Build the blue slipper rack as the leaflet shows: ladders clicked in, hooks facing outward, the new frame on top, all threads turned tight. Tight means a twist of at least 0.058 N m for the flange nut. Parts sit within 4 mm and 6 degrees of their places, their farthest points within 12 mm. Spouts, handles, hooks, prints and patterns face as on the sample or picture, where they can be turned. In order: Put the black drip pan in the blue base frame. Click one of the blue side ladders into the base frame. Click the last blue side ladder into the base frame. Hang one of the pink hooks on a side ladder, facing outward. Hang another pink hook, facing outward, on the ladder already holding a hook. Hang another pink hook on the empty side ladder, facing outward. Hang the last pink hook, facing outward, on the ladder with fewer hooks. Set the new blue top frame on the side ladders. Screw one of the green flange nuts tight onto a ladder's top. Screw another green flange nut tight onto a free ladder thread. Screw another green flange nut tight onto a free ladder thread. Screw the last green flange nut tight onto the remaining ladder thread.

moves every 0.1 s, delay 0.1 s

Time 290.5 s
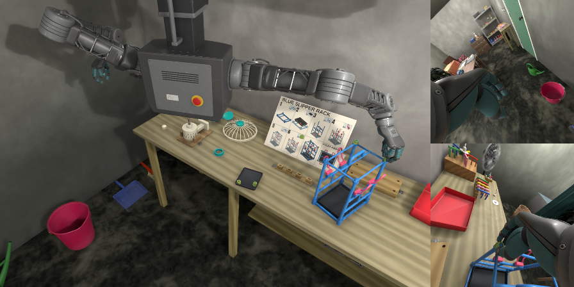C539 R665693462501600501512501401011t516534624i524559625m506561625r490541558e589606450 L351653579500600500558501582027t515474624i524432626m506433625r490460566e349570519

R501499500499554500500r500501498e529522529
R501499500500554500500
R501499499500554500500
R501499499500554500500
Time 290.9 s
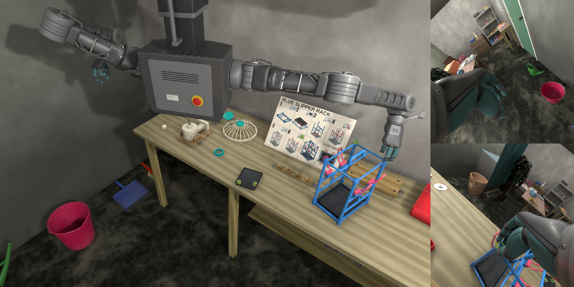C539 R666693462500600500436500423010t515535624i524559625m506561625r490542556e599615463 L351653578500600500558501582027t515474624i524432626m506433625r490460566e349570519

R500499499500552500500
R500499498499543500500
R500499498499534500500
R501499499500528499500
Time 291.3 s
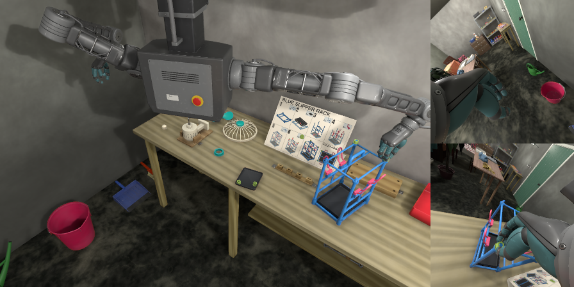C539 R665693462499600500402499479010t515535624i524559625m506561625r490542556e606622476 L351653578500600500558501582027t515474624i524432626m506433625r490460566e349570519

R502498499500517499500
hold
Rt500508498m500494498r500501500
R500500500t500506498i499498499m501495498
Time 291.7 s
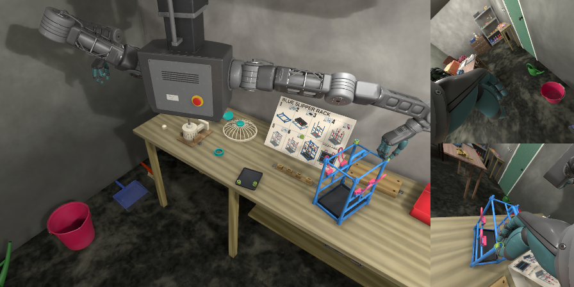C539 R666692462500600500400500494011t515535624i524559625m506561625r490542556e607625481 L351653578500600500558501582027t515474624i524432626m506433625r490460566e349570519

hold
hold
hold
R500499499500497500500t500506499i500499500m499497499
R500500500500492500500t500502500m500499500
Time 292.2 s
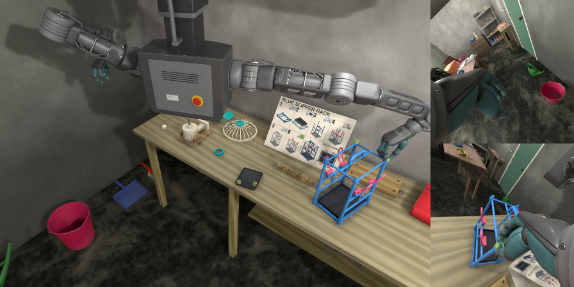C539 R666693462500600500400500493011t515534624i523559625m507561625r490543556e607624480 L351653578500600500558501582027t515474624i524432626m506433625r490460566e349570519

R499500500500481500500t500499500i500501500m500501500
R499500501500468500500t500497500i500503500m500503500e489487471
R501499501500456500500t500495500i500506500m500506500
R501499501500449500500t499493500i500507501m500507500r500498504e483485467
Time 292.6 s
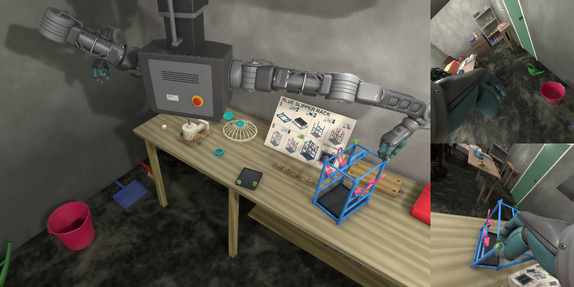C539 R666693462500600500409500458016t515531625i523561625m507563625r490543556e603618469 L351654578500600500558501582027t515474624i524432626m506433625r490460566e349571519

R500500501500446501500r500497506
R499501502500445501500t500497500i500503501r500497507
R499500502500445500500i500502500r500499506e475481469
R499500501500446500500
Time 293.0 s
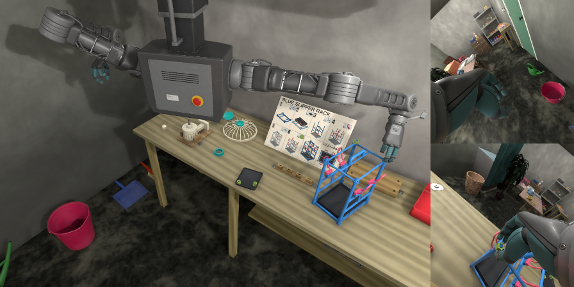C539 R666692462500600500468500405028t515525625i523567626m507569625r490540563e594610455 L351653579500600500558501582027t515474624i524432626m506433625r490460566e349571519

R498501501500446501500e470480472
R498501501500446501500
R499501501501446501500r500500501e466485474
R499500501501446501500
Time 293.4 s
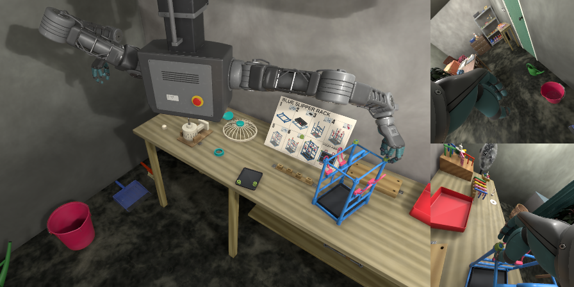C539 R665692463500600499548500412029t515525625i523568625m507569625r490540565e581602443 L351653578500600500558501582027t515474624i524432626m506433625r490460566e349570519

R499501500501446500500e467488480
R499501500501447500500
R499501499501457500500e482491492
R500500498501469500500
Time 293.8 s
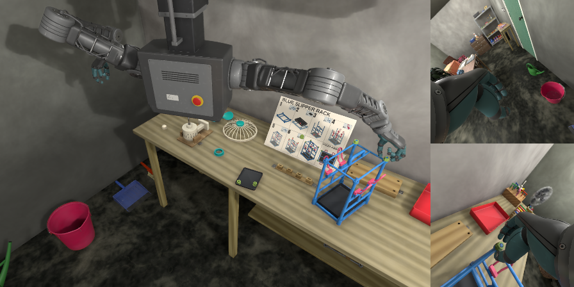C539 R665692463500600500596500472029t515525625i523568625m507569625r490540566e570597437 L351653578500600500558501582027t515474624i524432626m506433625r490460566e349570519

R501500499501483500500
hold
hold
R500500500
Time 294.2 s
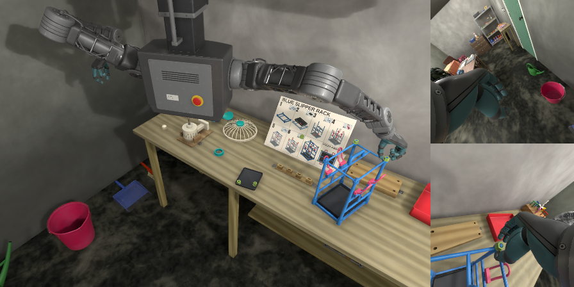C539 R665692463500600500600500494029t515525625i523568625m507569625r490540566e570595437 L351653578500600500558501582027t515474624i524432626m506433625r490460566e349570519

Rt500507500i500494500m500494500
R500500500500501499500t500503500i500497500m500498500
R500501500t501507498i500497499m499497499r500501499
R500501500500502500500t500505500i500494500m500494500r500501500
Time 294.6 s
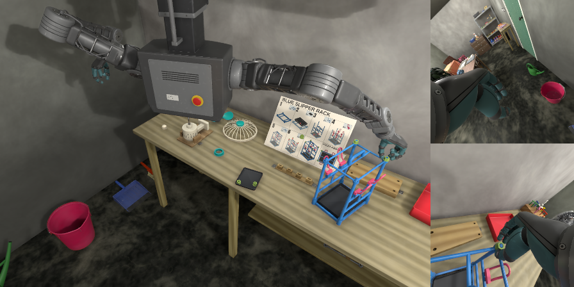C539 R665692463501600500600499493021t515530624i523565625m506566625r490540566e569596437 L351653578500600500558501582027t515474624i524432626m506433625r490460566e349570519

R501500500500503500500t500503500i500496500m500495500
R500500500500503500500t500502500i500496500m500495500r500500501
R500501500500505500500m500499499
R500501500500512500500t500506498i500497499m500496498r500500499
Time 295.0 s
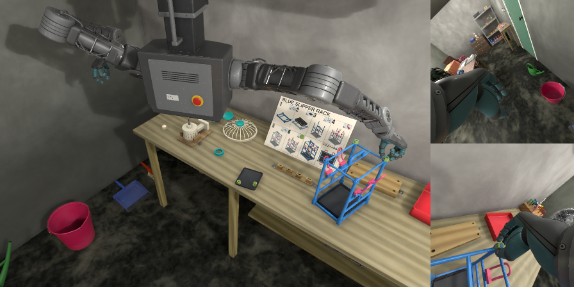C539 R665692463501600500599499487013t515533624i524560625m506562626r490541566e570596437 L351653578500600500558501582027t515474624i524432626m506433625r490460566e349570519

R500500500500521500500t501510497i499496499m500495498r500500497
R500500500500532501500t501509498e510510503
R500500500500541500500r500500497
R500500500499545500500t500508498i500496499m499494498r500500497
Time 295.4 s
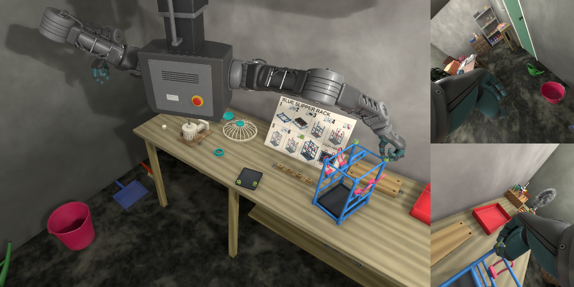C539 R665692463500600501584500445011t516534624i523559625m507562625r490541563e574600438 L351654578500600500558501582027t515474624i524432626m506433625r490460566e349571519

R500500500499546500500t500509497m499493497r500500497e529513517
R501500500500546500500t501511496i499495498m499492497r500500497
R500500500500546500500t502512496r500501497
R500499500499546500500t504512496i499494498m500491497e527515522
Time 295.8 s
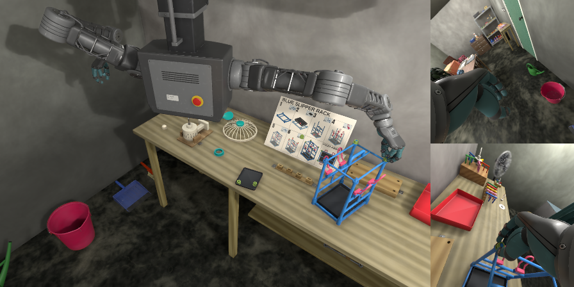C539 R665693462500600501530500404010t512535623i524558625m506562625r490541559e586605447 L351653578500600500558501582027t515474624i524432626m506433625r490460566e349571519

R501499500500545500500i499494498r500501497
R501500500500542500500t507512496
R500500500500538500500t505509497i499497499r500501498
R500500500500530500500t502507498i499500500e514512516
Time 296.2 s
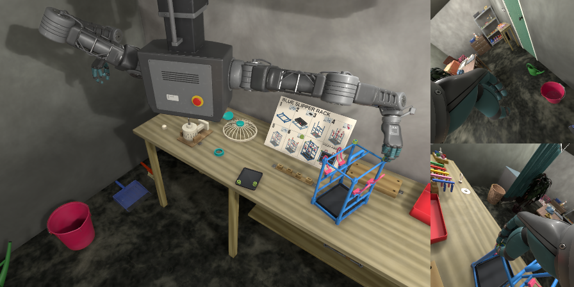C539 R666692463501600500467501405007t515536623i523555624m507562626r490542556e595611457 L351653578500600500558501582027t515474624i524432626m506433625r490460566e349571519

R500500500500521500500t502506499i500502501m499491496
R500500500500511500500t501503500i500501501m499493497
Rt498501500m500499500r500500501
Rt498501500m500499500
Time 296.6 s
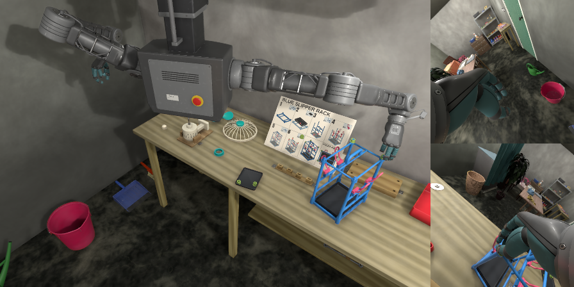C539 R666692463500600500449501414003t517539623i523556625m506558625r490543556e597614460 L351654578500600500558501582027t515474624i524432626m506433625r490460566e349570519

Rm500498500
Rr500500501
Rt499502499i500499499m500497499
Ri500499500
hold
Rt499501500i500501501m500499500r500499501
Rt498496501i501505501m500504500r500498504
Rt498490501i501510500m500508500r500499505
Rt498488501i500511500m500509500r500499506
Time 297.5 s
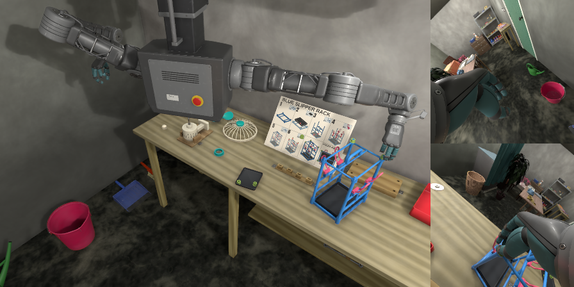C539 R666692462500600500450501414007t516537623i524558625m506559625r490541560e597614460 L351654578500600500558501582027t515474624i524432626m506433625r490460566e349570519

Rt499490501r500499505
Rt500495500
Rt500499500i500501500
hold
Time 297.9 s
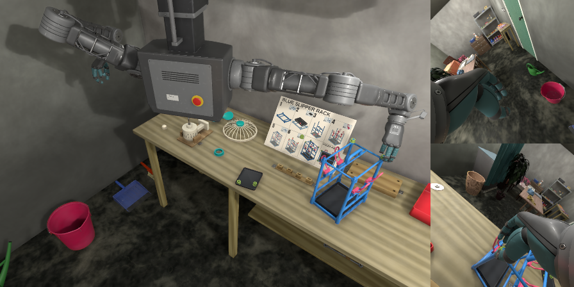C539 R666692463500600500450501414026t515526624i523567625m506567625r490540566e597614460 L351653578500600500558501582027t515474624i524432626m506433625r490460566e349570519

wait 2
R500497500
R500493500
R500490500
R500490500
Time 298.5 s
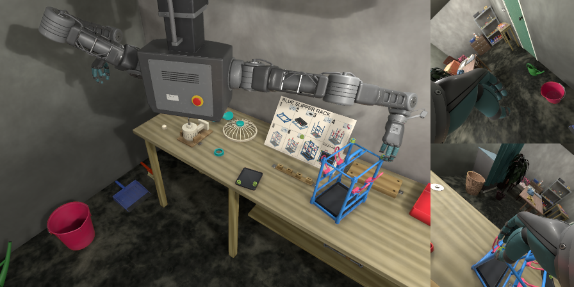C539 R666690462500600500449501414026t515526624i523567625m506567625r490540566e597613459 L351653578500600500558501582027t515474624i524432626m506433625r490460566e349570519

R500489500
R500489500
R500492500
R500496500
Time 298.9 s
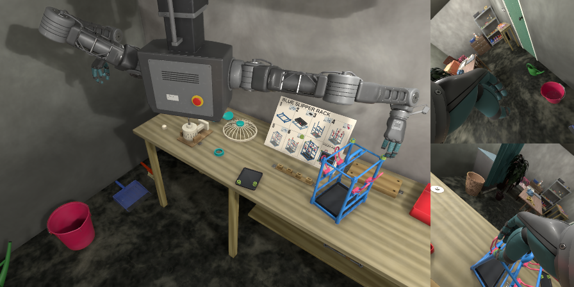C539 R666686463501600500450501414026t515526624i523567625m506567625r490540566e596612458 L351653578500600500558501582027t515474624i524432626m506433625r490460566e349570519

hold
hold
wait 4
R499502502
R498504505
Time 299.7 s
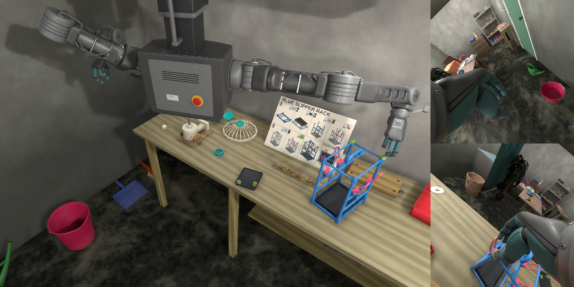C539 R666685463500600500450501414026t515526624i523567625m506567625r490540566e596612458 L351653578500600500558501582027t515474624i524432626m506433625r490460566e349570519

R497508507e501506500
R497511507
R498512504
R500511501
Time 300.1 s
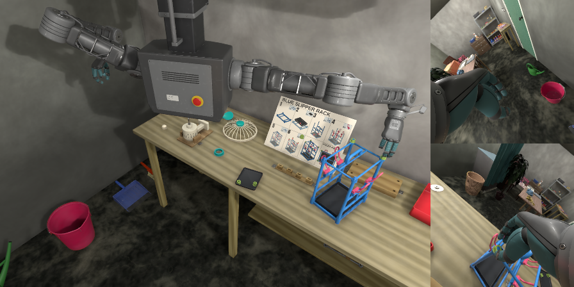C539 R664689465500600500450501414026t515526624i523567625m506567625r490540566e596613459 L351653578500600500558501582027t515474624i524432626m506433625r490460566e349571519

R500508500
R500505500
R500503500
hold
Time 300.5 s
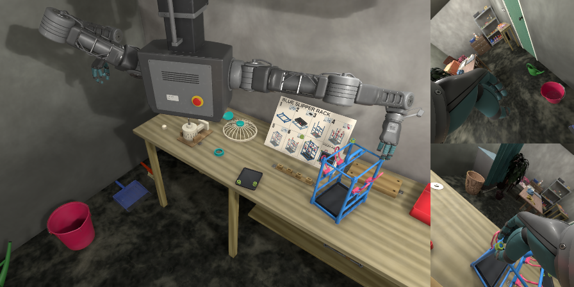C539 R664692465500600500449500414026t515526624i523567625m506567625r490540566e597614459 L351653578500600500558501582027t515474624i524432626m506433625r490460566e349571519

hold
hold
R500500500500501500500t500505500i500490500m500490500
hold
R500501501500502500500t500505500i500495500m500499500
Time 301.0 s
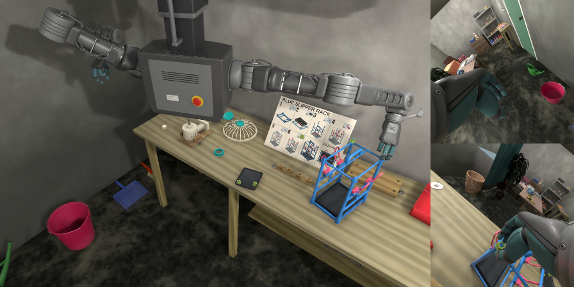C539 R664692465500600500449500414019t515529624i524562626m506563626r490540566e597614460 L351653578500600500558501582027t515474624i524432626m506433625r490460566e349571519

R500501501500502500500t500499500i500499500m500502500
R500500500500503500500t500504499i500499499m500497499
R500500499500506500500t501505498i500497499r500500497
R500500500500513500500
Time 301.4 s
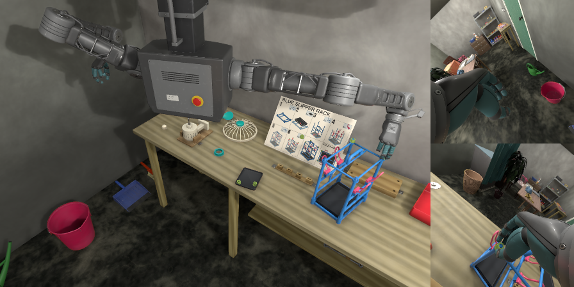C539 R664693465500600500445501416014t515531624i524559625m506560625r490540566e598615461 L351653578500600500558501582027t515474624i524432626m506433625r490460566e349571519

R500500500500520500500t501505499m500497499r500500497
R500500500500530500500t501507499i499497500m500497499r500500497
R500500499500539500500t502508498i499496499m500496498
R501499499500542500500t502509497i499495498m500496498r500500497
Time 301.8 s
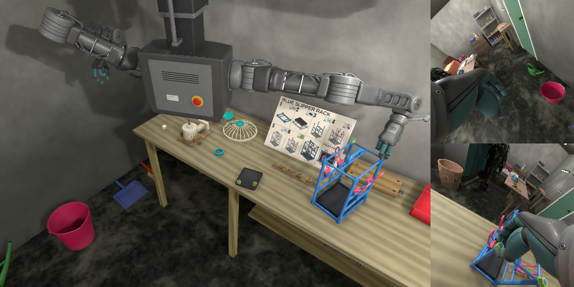C539 R664693465500600500419500442012t514532624i524558625m506559625r490540561e602618468 L351653578500600500558501582027t515474624i524432626m506433625r490460566e349571519

R500500500500542500500i499496498r500501497
R500500500500540500500t502508498m499494498
R500499500500536500500t502507499i500499500r500501498
R500499500500529499500t503507498r500501498
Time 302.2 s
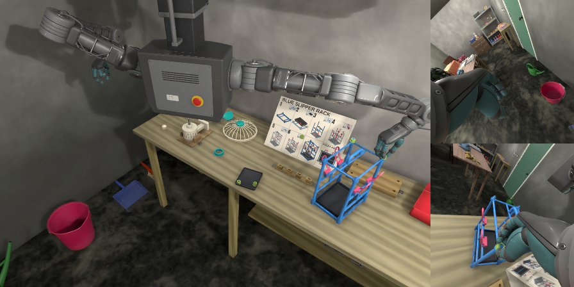C539 R664693465500600500400500500010t513533623i523555624m506561626r490541558e606623477 L351653578500600500558501582027t515474624i524432626m506433625r490460566e349571519

R501500500500521499500t504508498m500492497
R501500500500511500500t504509498i499498500m500491497r500501499
Rt505508498m500491496r500501499
Rt505509498i499498499m500490496
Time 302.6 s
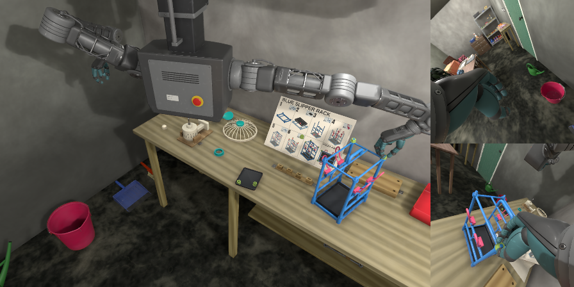C539 R665693465500600500403500525010t513533624i524555625m506561626r490542556e606625480 L351653578500600500558501582027t515474624i524432626m506433625r490460566e349571519

Rt505511497i499497499
Rt505512497m500489495
Ri499497499
R499500500500502500500t505513496
R499500500500508500500m499488495
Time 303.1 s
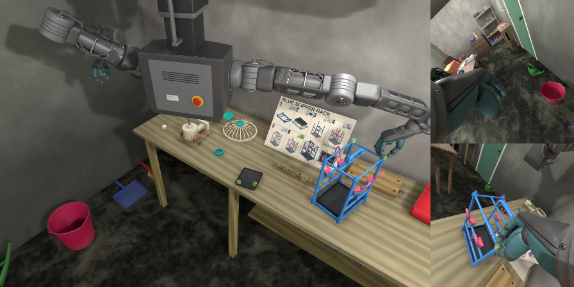C539 R665693465500600500403500526010t514533624i524555625m507561626r490543556e606625479 L351653578500600500558501582027t515474624i524432626m506433625r490460566e349571519

R499501500500515500500e500503501
R499501500500520500500
R499502500501522500500
R499502499501522500500t501506498i500501500m500490495
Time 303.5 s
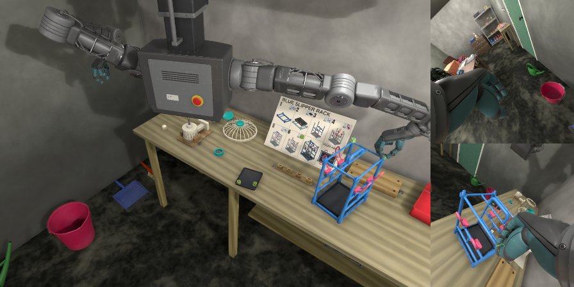C539 R664693465500600500414500551006t517536623i523553624m506560626r490543556e606625477 L351653578500600500558500582027t515474624i524432626m506433625r490460566e349570519

R499502500500518500500t500506498m500489495e495487485
R499501500500505499500t500508498
R500500500500491500500t501511497i499497499
R500500501500478500500t500510497i500498499m499491496
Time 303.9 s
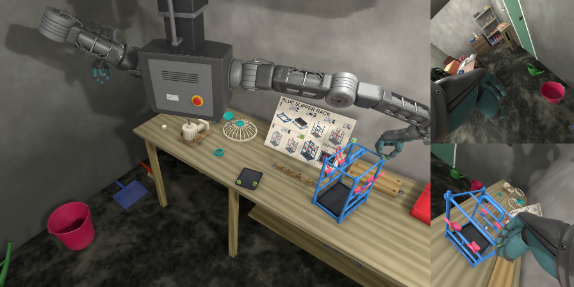C539 R664693465500600500419500558007t517534624i523554624m507559625r490543556e605623475 L351654578500600500558501582027t515474624i524432626m506433625r490460566e349570519

R501500501500472500500t500508498i500499500
R501500500500480500500t498510497i500499500
Rt496507498m499493497
hold
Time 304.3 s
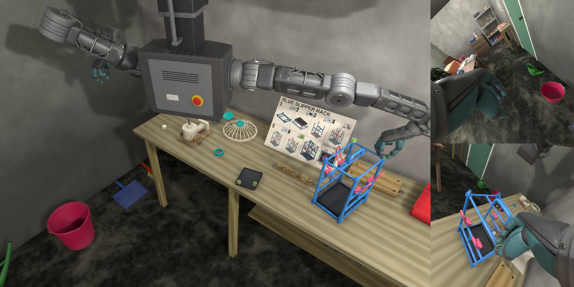C539 R664693465500600500406500534006t520535624i523554624m506559625r490543556e606625480 L351653579500600500558501582027t515474624i524432626m506433625r490460566e349570519

Rt495506498
R500501501500499500500t496505499i500499500m500494498
R500500501500498500500t499502500i500500499m500498499
R500500501500495500500t500499500i500501500m500501500
